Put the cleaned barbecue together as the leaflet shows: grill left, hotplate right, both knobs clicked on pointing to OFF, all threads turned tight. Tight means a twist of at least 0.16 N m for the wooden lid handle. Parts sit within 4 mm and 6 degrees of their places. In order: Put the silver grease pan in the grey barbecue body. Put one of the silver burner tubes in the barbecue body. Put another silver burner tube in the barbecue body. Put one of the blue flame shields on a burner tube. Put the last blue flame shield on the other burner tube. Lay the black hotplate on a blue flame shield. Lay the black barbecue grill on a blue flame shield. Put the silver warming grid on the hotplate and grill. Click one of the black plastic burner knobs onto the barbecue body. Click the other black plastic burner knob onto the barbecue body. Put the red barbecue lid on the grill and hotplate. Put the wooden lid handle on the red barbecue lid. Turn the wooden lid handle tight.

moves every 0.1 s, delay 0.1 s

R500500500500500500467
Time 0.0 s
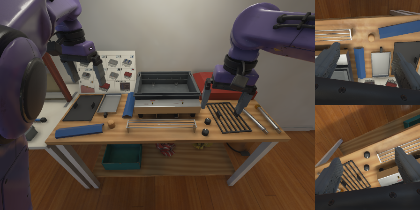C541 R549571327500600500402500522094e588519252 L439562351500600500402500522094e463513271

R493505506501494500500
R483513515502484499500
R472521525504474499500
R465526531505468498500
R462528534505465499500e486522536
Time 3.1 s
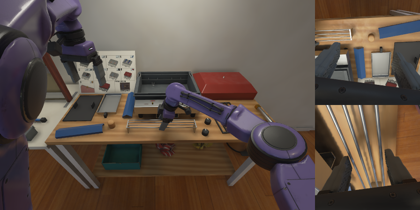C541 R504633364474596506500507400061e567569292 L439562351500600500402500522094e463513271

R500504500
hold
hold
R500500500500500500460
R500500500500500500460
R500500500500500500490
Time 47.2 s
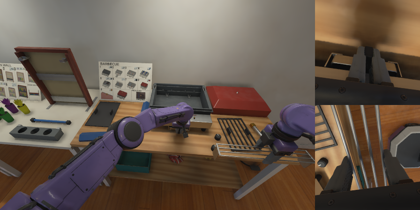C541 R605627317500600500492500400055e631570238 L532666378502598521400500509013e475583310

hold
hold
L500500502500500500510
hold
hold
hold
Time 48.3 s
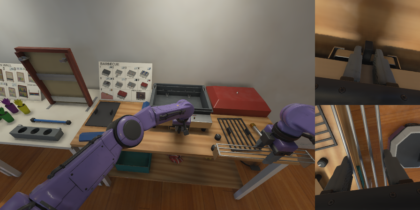C541 R605627318500600500492500400055e631570238 L533660378502598521400500509023e475579311

R479502510 L499447500e489470504
R464504518 L497444500
R452506525 L493441498
R445507528 L483441493
R442508529501500500500e477496546 L471443486
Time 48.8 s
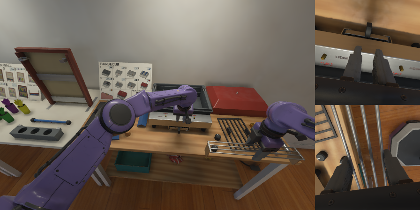C541 R596628323500600499492499400055e628569246 L532639378502598522400500509023e469565312

R442508529e473498547 L458450480
R441507529e471499544 L449459475
R441507529501500500500e466499545 L442469471
R441507530e462500543 L438477469e434464486
R441508530e459502542 L436483469e434472482
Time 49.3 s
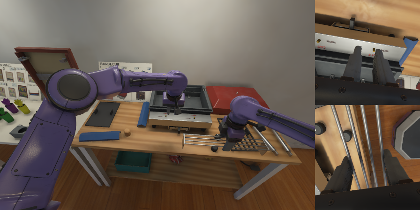C541 R572632335500600500492500400055e617567265 L516618370502597522400500509023e449543310

R441508530501500500500e455504540 L435488468e435479479
R441509530e452506537 L440497470e441486479
R442511529e449508534 L447508473e450494483
R443515529e446511531 L462514480
R444520528e444516527 L478512488
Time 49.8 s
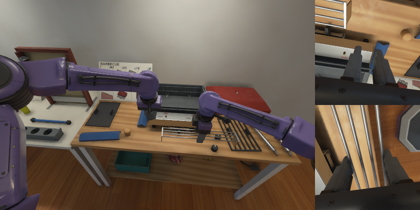C541 R547636348501600500492500400055e597569282 L490614358503597522400501509023e423534302

R449527527502500500500e444520523
R454535524e446526518
R465539518e454527512
R478539511e467525507
R490532505e482520503
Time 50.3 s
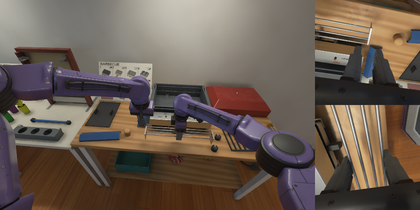C541 R526649358501600500492500400055e574578291 L485618355502598522400500509023e418535300

R497523502
R500515501
R500511500
R500508499
hold
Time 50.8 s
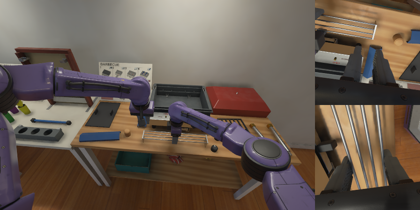C541 R523660360501600501492501400055e569585292 L485618355502598521400500509023e418535300

hold
hold
R500501500500501500510
hold
hold
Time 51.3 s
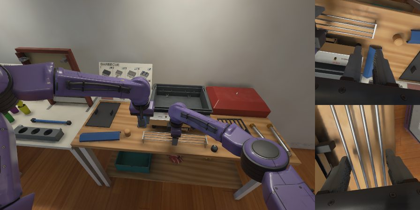C541 R524661360501600501491501400065e569585292 L485618355502598521400500509023e418535300

hold
R501494500
R500484500
R500474500
R500468499
R500472499
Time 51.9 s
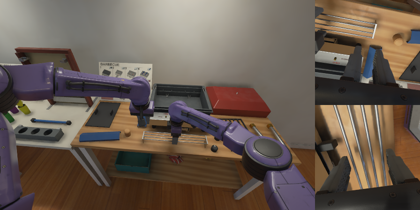C541 R524657360501600501491502400065e569583292 L485618355502598521400500509023e418535300

R500482499
hold
hold
hold
B500500499
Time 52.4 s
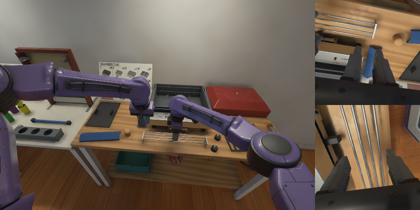C541 R523649360501600501491501400065e571578292 L485618355502598521400500509023e418535300

B500500490
B500500475
R502500500 L502500500 B500500457
B500500443
R504500500 L504500500 B500500434
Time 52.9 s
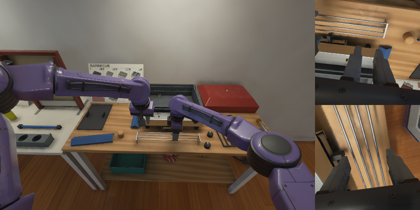C541 R524649360501600501491501400065e570578293 L485618355502598521400500509023e416535299

L502500500500501500500 B500500431
L501500499 B501500435
B501500445
L499500500500500500500 B501500458
R498500500 B500500475
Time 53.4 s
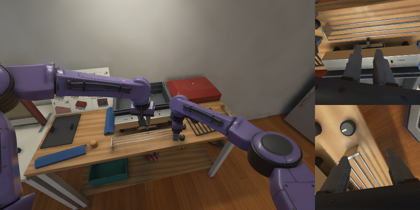C541 R524650360501600501491501400065e570578293 L485618355502598521400500510023e416535299

L498499500 B503500491
R497500500 L497499499 B510500498
B520500495
B531500487
B542499480
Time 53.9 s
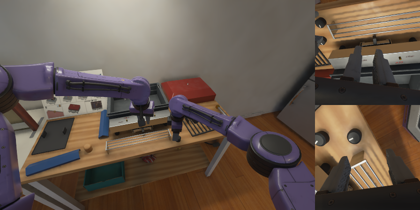C541 R524649361501600502491502400065e571579292 L485618356503598522400500510023e418535300

B551498476
R502501501 L503501502 B558498475
B564498476
B568497476
B569497475
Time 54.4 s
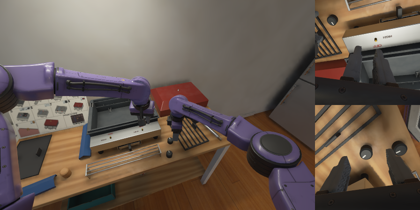C541 R524649360501600502491502400065e571578292 L485618355502598521400500510023e418535301

B568497477
B566497479
B562498481
L499499499 B556498485
B548498487
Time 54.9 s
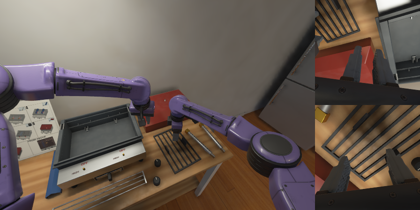C541 R524650360501600501491501400065e571578292 L485618355502598521400500510023e418535300

L499499498 B538498490
B527499495
B516499499
L498498497
hold
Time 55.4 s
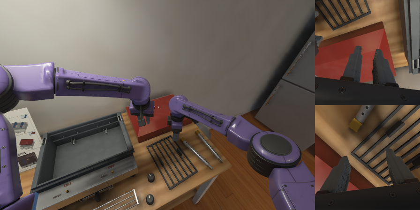C541 R523650360501600501491501400065e570578291 L485618355502598521400500510023e417535299

hold
hold
hold
hold
hold
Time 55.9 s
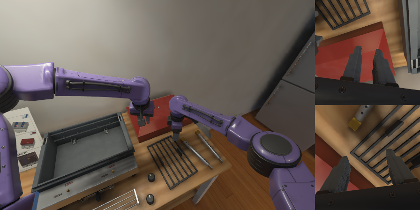C541 R524650360501600501491501400065e571578292 L485618355502598521400500510023e418535300

hold
R502498485
R505497470 L502501500500502500506
R508495453 L514505498499511500500
R510493443e548481485 L527508495498522501500
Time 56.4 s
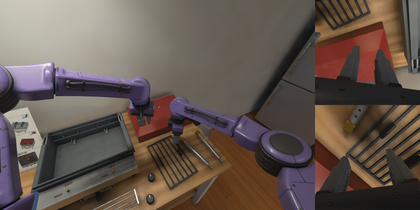C541 R525649354501600502491502400065e575576291 L485618355503598521401500511029e418535300

R510493437e547483482 L537512492497530501500
R511493435e543483480 L541514492497534501500
R510494435e537483480 L542515492497535501500
R510494435e534484479 L542514493498535501500
R510494435e530486479 L542514492498535501500
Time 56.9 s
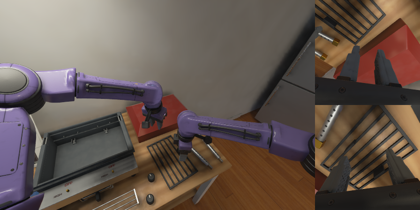C541 R529646328501600503491503400065e594568284 L500624352509599514415500553029e424541307

R510496435e529487478 L542515492498535501500
R510499435e525489479 L542515492498535502500
R510502437e523493480 L541515492498535502500
R509510444e519499484 L541515492499535502500
R507516455e513505490 L540516492499535502500
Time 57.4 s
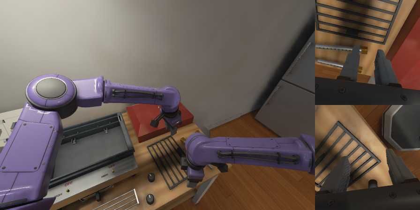C541 R533645302501600502491502400065e606563275 L518630349511599506452500588029e437550314

R504515471 L539517493500535503500
L539518493500535503500
L538520493500535503500
L537522493500535502500e539530499
L535524494501535502500e538533497
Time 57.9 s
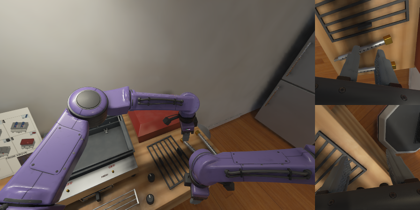C541 R534650292501600502491502400065e610565272 L535638346507600499502500600029e453561316

L533527495501535502500
L530530495502535503500
L527533495502535503500
L522536497503535502500
L517538498503535502500
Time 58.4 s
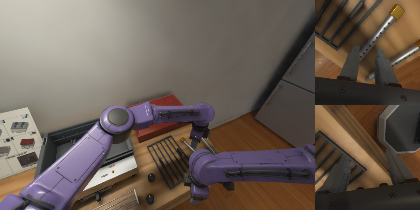C541 R534649293501600501491502400065e610564272 L548650344503600498552501586029e470575313

L511538499503531502500
L506535500502526501500
L502524501502517501500
L500513501
hold
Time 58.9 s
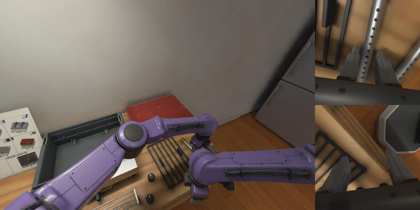C541 R534649293501600501491501400065e610564272 L552664343500600499580501560029e479586308

hold
L500500501
hold
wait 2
L500501500
L500503501500499499500
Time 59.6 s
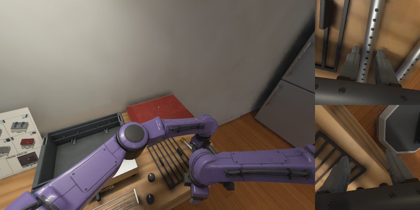C541 R534649293501600501491501400065e610565272 L552664344500600500581500559029e480586307

L500509501
L500515501
L500518500
L500516500
L501511500
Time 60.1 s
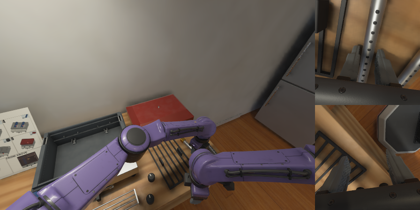C541 R534649293501600501491501400065e610565272 L552669344500600500580500560029e481589306

hold
hold
hold
L499500500500500500471
hold
